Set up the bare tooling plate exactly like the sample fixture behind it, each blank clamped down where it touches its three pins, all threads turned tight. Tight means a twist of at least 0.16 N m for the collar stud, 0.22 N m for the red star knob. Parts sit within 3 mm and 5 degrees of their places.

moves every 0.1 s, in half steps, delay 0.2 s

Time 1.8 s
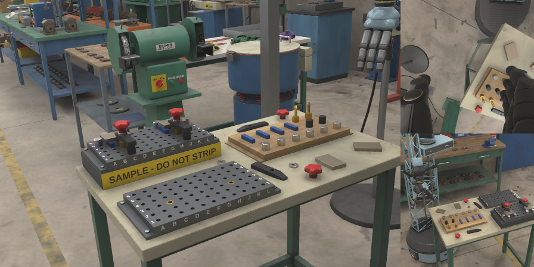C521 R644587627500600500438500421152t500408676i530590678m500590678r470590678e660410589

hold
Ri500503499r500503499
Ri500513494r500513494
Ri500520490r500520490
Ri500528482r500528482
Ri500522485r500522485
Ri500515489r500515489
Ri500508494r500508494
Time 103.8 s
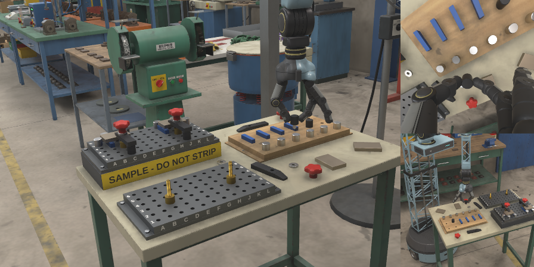C521 R561613570500600500600500499020t500478675i530606672m500521678r470595676e572430552

R427500390500486502500
R427502390500486502500
R427502390500486500500e462510388
R428504388500486500500e465512379
R428506388500486500500e470516375
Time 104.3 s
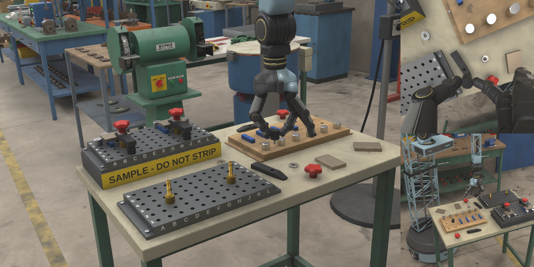C521 R542613541500600500599500511020t500478675i530606672m500521678r470595676e558431524

R433520395500488500500
R438540403500488502500
R449552425500490502500
R466548449500492500500
R481534471
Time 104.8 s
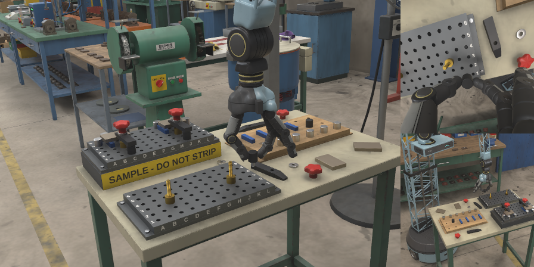C521 R524618513500600500597500522020t500478675i530606672m500521678r470595676e550438494

R492518487500498502500
R497506496
hold
hold
hold
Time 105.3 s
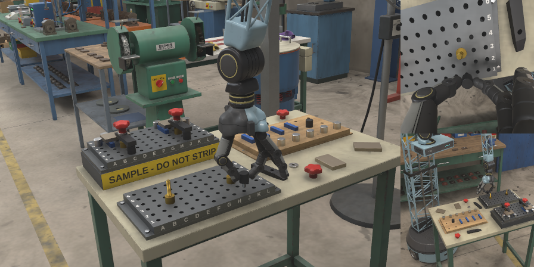C521 R519626505500600500596500526020t500478675i530606672m500521678r470595676e547446487

R500506500
R500512500500500498500
R500518500
R498518498500500498500
R500520500
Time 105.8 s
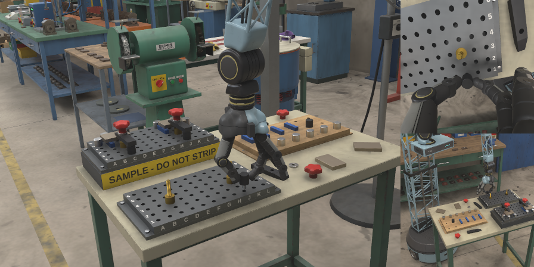C521 R519627505500600500596499526020t500478675i530606672m500521678r470595676e546447487

R500520502
R502514502
R500506500
hold
hold
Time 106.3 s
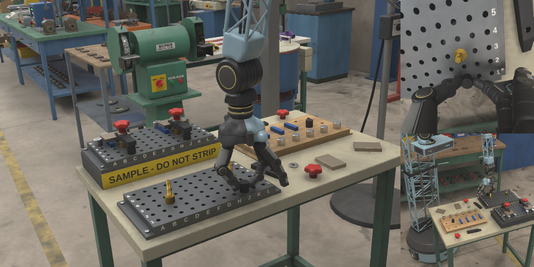C521 R519632505502600500596498526020t500478675i530606672m500521678r470595676e545452486

Rt500507497i500502499m500489496r500499500
Rt500502499i500501500m500496499r500499500
Rt500499500m500501500r500501500
Rr500501500
Rt500499500m500501500
Rt500499500
Rt500497500m500503500
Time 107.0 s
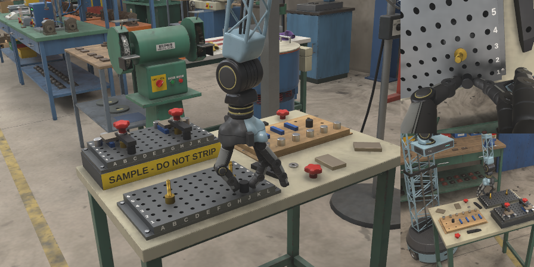C521 R519632505501600500596499526023t500476675i530605672m500523678r470596676e545452486

Rt500494500i500507496m500505500r500509495
Rt500495500i500508495r500516491
Ri500514490r500521487
Ri500514489r500516489
R500494500r500514490
R502486502i500507494r500509492
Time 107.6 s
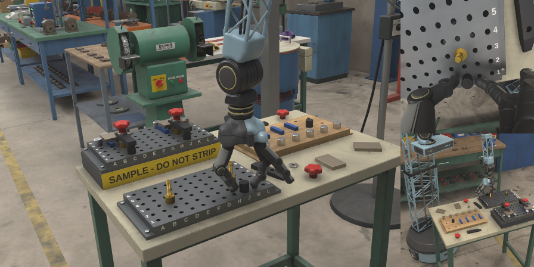C521 R519632505501600500596499526033t500471676i530615665m500527678r470612667e545452487

R505462509r500507495
R512436520
R525412543500498500500i500501499
R540408568500496500500
R553438591500494500500
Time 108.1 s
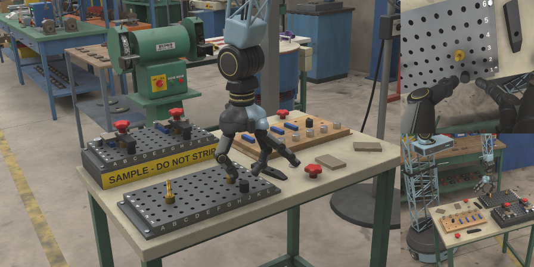C521 R520622507501600500596499526034t500470676i530624657m500528678r470624657e547445487

R563476607498492498500
R566500613498492498500
R566504613500492500500
R568504614500492500500
R568506614500494500500
